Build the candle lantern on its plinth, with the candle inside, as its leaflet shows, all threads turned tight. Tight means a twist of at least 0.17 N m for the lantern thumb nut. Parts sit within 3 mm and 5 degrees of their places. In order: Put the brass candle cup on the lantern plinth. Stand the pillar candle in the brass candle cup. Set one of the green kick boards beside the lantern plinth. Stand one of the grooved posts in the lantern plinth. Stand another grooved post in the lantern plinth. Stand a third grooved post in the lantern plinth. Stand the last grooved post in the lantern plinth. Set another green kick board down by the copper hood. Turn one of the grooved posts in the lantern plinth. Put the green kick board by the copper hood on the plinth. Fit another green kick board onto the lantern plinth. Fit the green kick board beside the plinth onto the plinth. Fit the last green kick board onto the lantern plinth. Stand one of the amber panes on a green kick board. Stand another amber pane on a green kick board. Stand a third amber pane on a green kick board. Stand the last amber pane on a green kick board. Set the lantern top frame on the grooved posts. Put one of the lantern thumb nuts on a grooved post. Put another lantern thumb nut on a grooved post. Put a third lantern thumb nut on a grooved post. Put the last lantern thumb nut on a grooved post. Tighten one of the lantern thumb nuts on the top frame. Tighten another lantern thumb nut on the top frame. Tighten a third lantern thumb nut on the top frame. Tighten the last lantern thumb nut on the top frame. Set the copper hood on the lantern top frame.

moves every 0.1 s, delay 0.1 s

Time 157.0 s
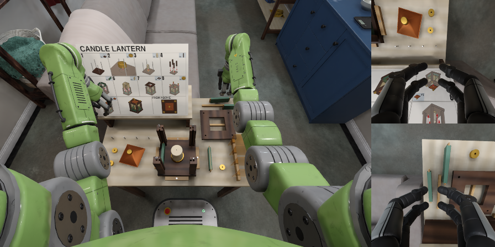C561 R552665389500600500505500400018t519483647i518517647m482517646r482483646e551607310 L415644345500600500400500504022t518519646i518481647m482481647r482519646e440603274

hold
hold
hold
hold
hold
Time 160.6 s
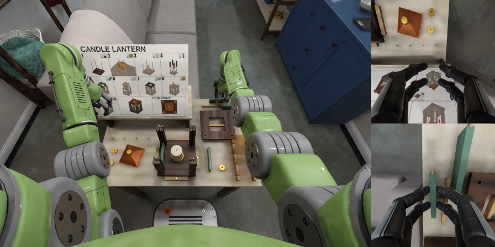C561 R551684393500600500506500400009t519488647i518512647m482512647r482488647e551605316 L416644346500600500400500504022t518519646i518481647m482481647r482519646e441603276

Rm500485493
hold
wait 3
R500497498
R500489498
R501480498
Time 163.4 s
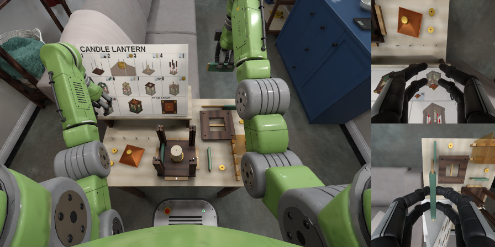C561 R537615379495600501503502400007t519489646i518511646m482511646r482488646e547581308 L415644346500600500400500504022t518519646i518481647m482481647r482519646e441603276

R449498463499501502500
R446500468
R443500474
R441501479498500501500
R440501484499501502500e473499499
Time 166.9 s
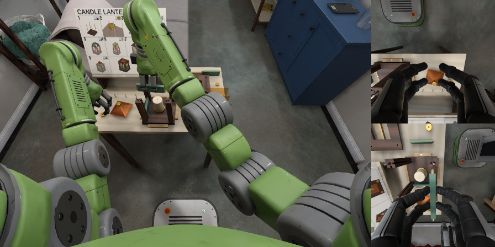C560 R469623361490599501500501400007t519489646i518511646m482511646r482488646e515586300 L416643347500600500400500504022t518519646i518481647m482481647r482519646e441603278

hold
hold
hold
hold
Rm500486494
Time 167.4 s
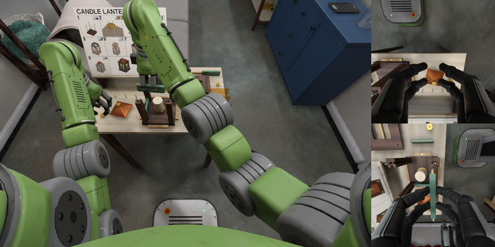C560 R469623360490599501500501400007t519489646i518511646m482511646r482488646e516585299 L416643346500600500400500504022t518519646i518481647m482481647r482519646e441602277

hold
hold
R501510497
R500520494
R500526494
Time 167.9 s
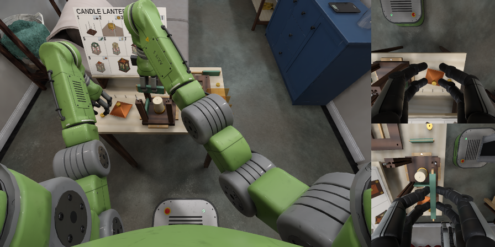C561 R469626360490599500500500400007t519489646i518511646m482511646r482488646e516586298 L416643346500600500400500504022t518519646i518481647m482481647r482519646e441602276

R501524497
R501516498
hold
R501499499
hold
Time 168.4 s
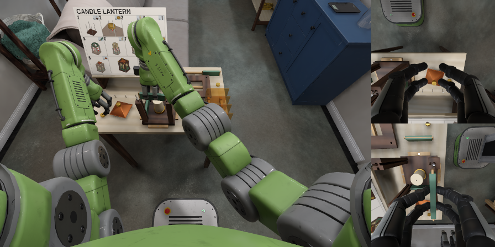C561 R468634359490599500500500400007t519489646i518511646m482511646r482488646e516594297 L416643346500600500400500504022t518519646i518481647m482481647r482519646e441602277

hold
hold
hold
R502499499
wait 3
R501499497501500498500
R501500496502501497500
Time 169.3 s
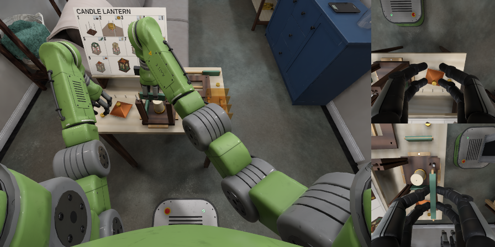C561 R469634359490600501500501400007t519489646i518511646m482511646r482488646e516594297 L416643346500600500400500504022t518519646i518481647m482481647r482519646e441602277

R500501496
R501501497501500499500
R501503499
R502506499
R503506499
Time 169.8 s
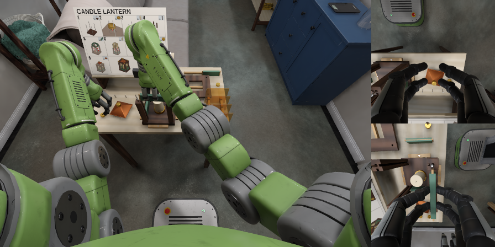C561 R469636359493600503499502400007t519489646i518511646m482511646r482488646e515595296 L416643346500600500400500504022t518519646i518481647m482481647r482519646e441602277

R504506499
R503506499
R502507499
R501506499500500497500
R499503499500500494500
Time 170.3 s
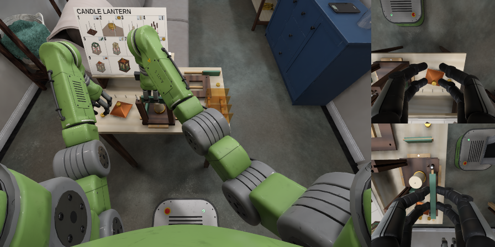C561 R469639359493600502499502400007t519489646i518511646m482511646r482488646e516597296 L416643346500600500400500504022t518519646i518481647m482481647r482519646e442602277

R499501499500500494500
R499500498500500495500
hold
hold
R501499499
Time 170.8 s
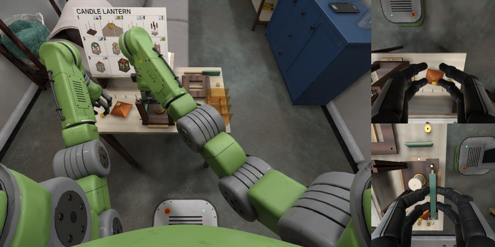C561 R468640358502600502499502400007t519489646i518511646m482511646r482488646e513594296 L416643346500600500400500504022t518519646i518481647m482481647r482519646e441602277

hold
hold
R501511499
R501523499
R501530499
R501530499502500500500
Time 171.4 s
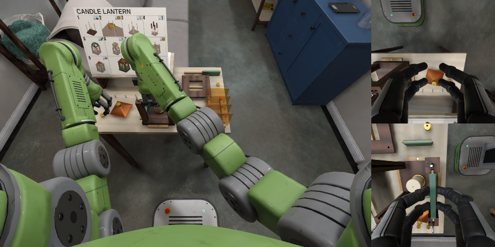C561 R468646359502600502499502400007t519489646i518511646m482511646r482488646e513597296 L416643346500600500400500504022t518519646i518481647m482481647r482519646e441602277

R501531498506500500500
R501532496510500500500
R501532495513500500500
R501531496514500500500
R501532496514501500500t500512495m500487495
